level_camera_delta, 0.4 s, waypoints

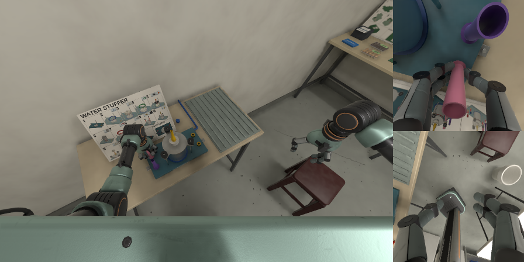R 413 562 255, 0 100 1, 87 0 -50, 56, tips 0 -37 145, 12 36 146, -12 36 146. L -257 810 363, 4 100 0, -70 3 -71, 13, tips 0 16 145, 12 -15 147, -12 -14 147. Base. Head 0 57. Camera 1654, 0 84 54, 100 0 0

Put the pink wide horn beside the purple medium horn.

R500500500500500500501t500499500i500500500m500500500 L500506500500500500487t500489495i500510496m500507497 B500500500
